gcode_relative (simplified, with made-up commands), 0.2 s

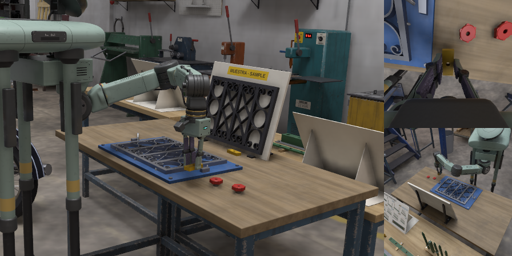R 287 -512 917, 0 0 -100, -9 -100 0, 24. Base. Camera -885 -1420 1359, 77 60 -22, 63 -78 4

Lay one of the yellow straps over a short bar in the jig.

G91 G1 X36.0 Y31.3 Z8.5 A0.2 B0.1 C7.0 S0.0
